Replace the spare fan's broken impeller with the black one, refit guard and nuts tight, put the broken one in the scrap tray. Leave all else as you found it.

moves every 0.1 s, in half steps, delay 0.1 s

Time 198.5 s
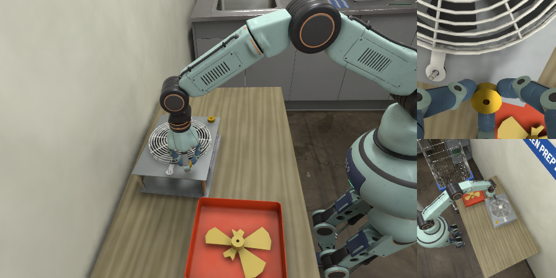C541 R470656400500600500593500463024t500480646i518510645m483510646e550555402

R438500503
R448502501
R466504500
R482506501
R494504500
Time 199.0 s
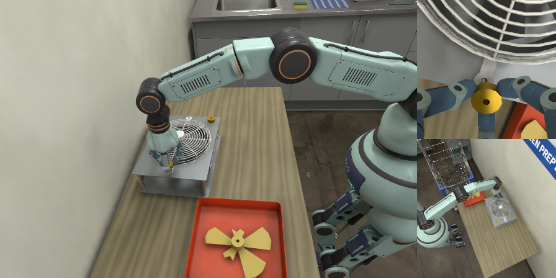C541 R457657400500600500593500462024t500480646i518510645m483510646e541574402

R498502500
Ri492494496m507495496
hold
hold
R500506500
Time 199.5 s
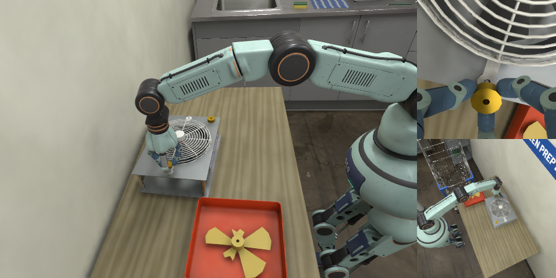C541 R456657400500600500593500462024t500480646i518510645m483510645e541574402

R500512500
R500514500
R500510500
R502506500
hold
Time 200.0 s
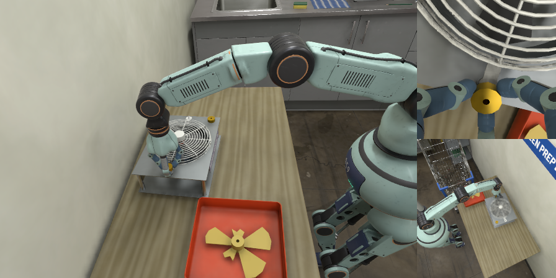C541 R456660400500600500593500463024t500480646i518510645m483510645e541575402

hold
R500502500
R500506500
R500510500
R500508500500502500500
R500504500500518500500
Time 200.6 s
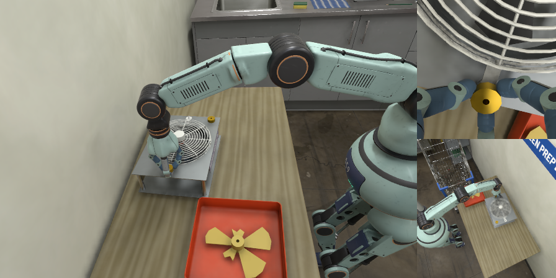C541 R456661400500600500593500463024t500480646i518509645m483509645e541576402

R500504500500538500500t500507497i493494497m507495497
R500504500500560500500
R500502500500574500500
R500502502500566498500
R500504502500550498500
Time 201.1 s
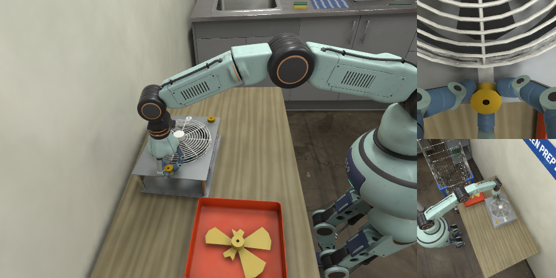C541 R456661400499600500570500428024t500480646i518509645m483510645e541575402

R500504500500528500500
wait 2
Rt500506498i494496498m505495498
Rt500502499i498499499m502498499
Rt500499500i501500500m499501500
Rt500497500i503501500m497502500
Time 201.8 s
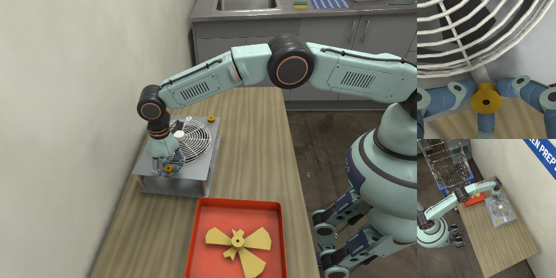C541 R456661400500600500551500414024t500480646i518509646m482510646e541576402

Rt500497500
Ri502501500
Ri501501500m499501500
R500498500t500498501i501502501m498501501
hold
hold
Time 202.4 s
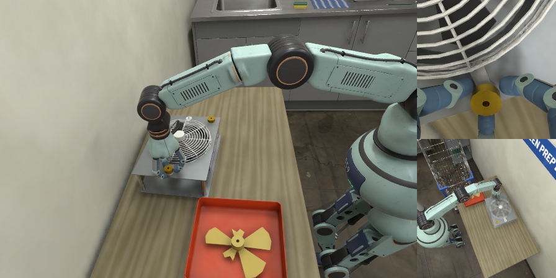C541 R456662400500600500551500414032t500476646i521511646m479512646e541576402

R500498500t500499500i501501500m499501500
R500494500
R500486500
R500478500
R500474500
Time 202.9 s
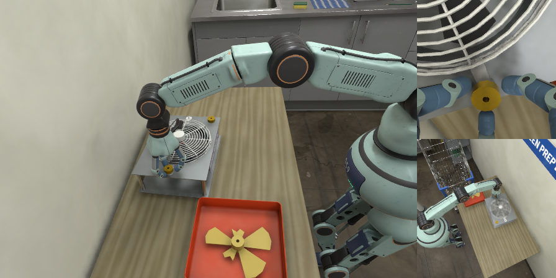C541 R456659400500600500551500414036t500474647i523513646m478513646e541574402

R500476500
R500484500
R500492500
hold
hold
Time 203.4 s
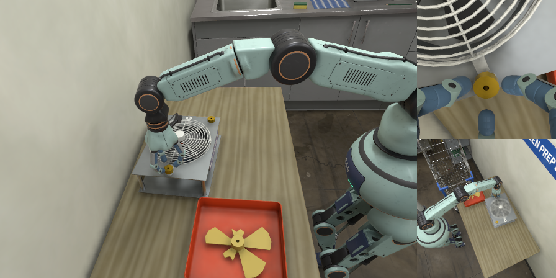C541 R456655400500600500551500414036t500474647i523513646m478513646e542573402

hold
R500500500500490500500t500511500i491495500m509495500
R500502500500478500500t500509497i489494496m510494496
R500502500500468500500t500503500i497498500m503498500
R500502500500460500500t500503501i497498501m503498501
R500502500500456500500t500502502i499500502m500500502
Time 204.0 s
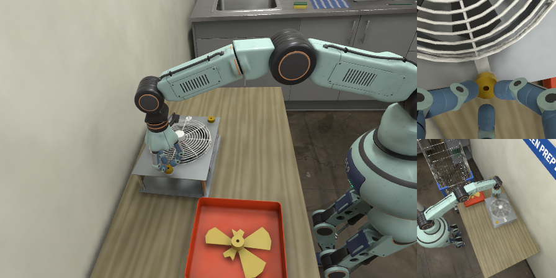C541 R456655400500600500563500423018t500482645i515508645m485509645e542573402

R500502500500454500500t500502500i498499500m502499500
R500502500500452500500t500515493i482490490m518490490
R500502500500452500500t500501500i499500500m502499500
R500502502500454500500i503502502
R500502502500458500500
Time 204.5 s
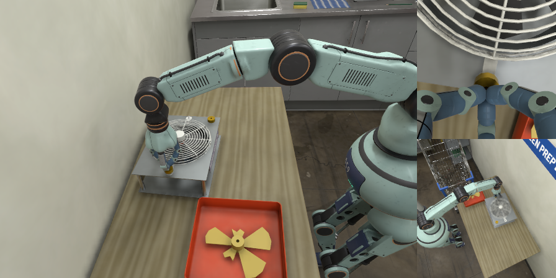C541 R456656400500600500592500461004t500489645i508505644m492505644e541574402

R500500500500466500500
R500502500500474500500
R500508500500486500500
R500514500500500500500
R500510500500528500500
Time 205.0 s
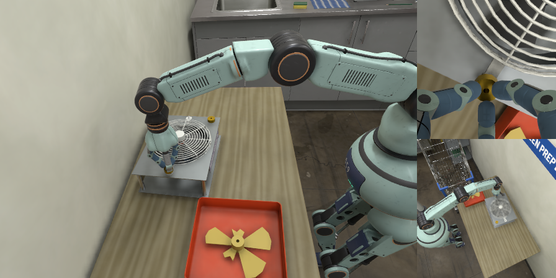C541 R456657400500600500599500484014t500485647i513508647m488507646e541574402

R500508500500558500500
R500508500500584500500m499500501
R500508500500602500500
R500508500500610500500m498500501
R500508500500614500500
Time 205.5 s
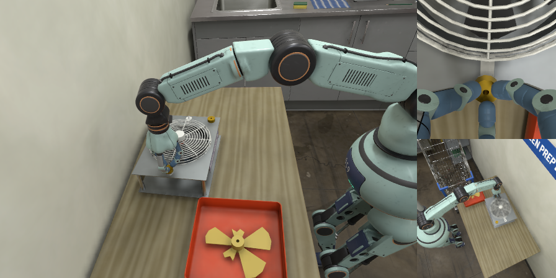C541 R456657400500600500574500433013t500485647i513507646m488508646e541574402

R500508500500612498500i500502501
R500508500500614498500
R500508500500612500500i501502501m498500501
R500508500500612500500
R500508500500612498500m497500501
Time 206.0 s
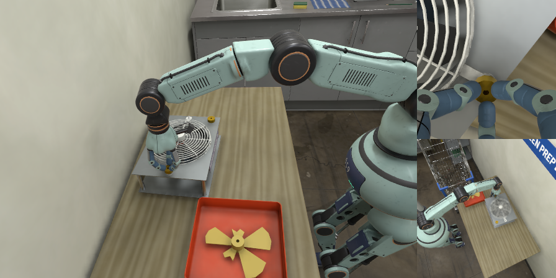C541 R456657400499600500479500402013t500485647i513507646m488508646e541573402

R500508500500612498500
R500508502500612498500i501502502
R500508502500612500500i501503502
R500508502500610500500i502503502
R500508502500614498500
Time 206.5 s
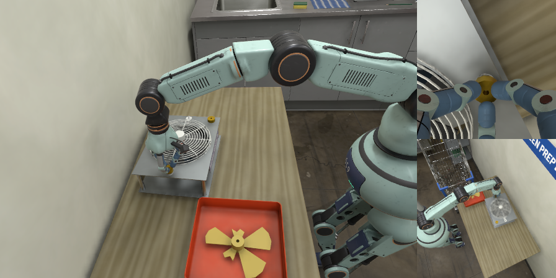C541 R456657400500600500405500468014t500485647i513507646m487508646e541574402

R500508502500612498500m497500502
R500508502500614500500
R502508500500614500500
R502508500500612498500
R500510500500612498500i502503501
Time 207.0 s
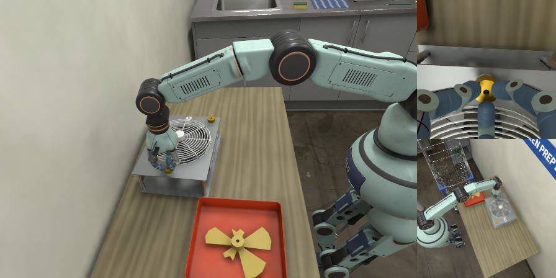C541 R456657400499600500425499566014t500485647i513507647m487507647e541573402

R500510502500612498500
R502510500498612500500
R502508500500612500500
R500508500500612498500
R500508500500614498500
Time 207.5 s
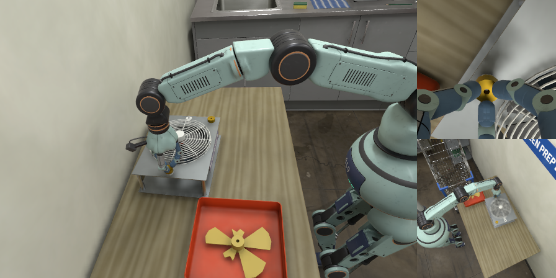C541 R456657400499600500518500598014t500485647i513508647m488507647e541574402

R500508500500612500500m496501501
R500508500500610500500m495501501
R502508500500594500500
R502508500500574500500
R502508500500544500500
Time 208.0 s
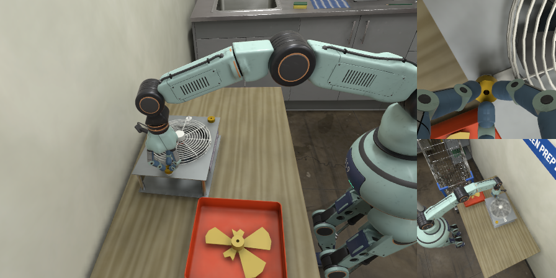C541 R456657401500600500594500533014t500485647i513507646m487507646e541574402

hold
R500508498i503503502m496502502
hold
hold
R502500500
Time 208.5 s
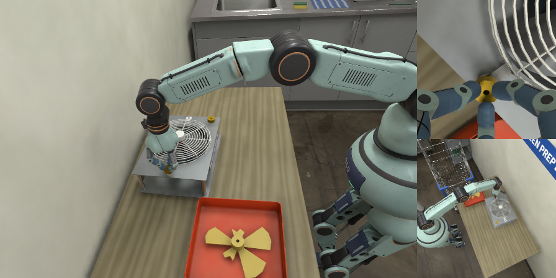C541 R456657401499600500598501521014t500485647i513508646m487507646e541574402

R502494500498496498500m496502503
R500492500498474498500
R500494500500444500500i499499500m502499500
R500496500500416502500i498498499m504499498
R500496498500400500500
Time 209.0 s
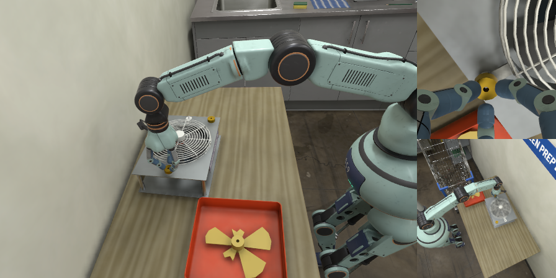C541 R456656401500600500591500541019t500485647i515510648m483509649e541574402

R500498500500392500500m502499499
R500500500500388500500
R500500500500390500500
R500500500500390500500
R500500500500390500500
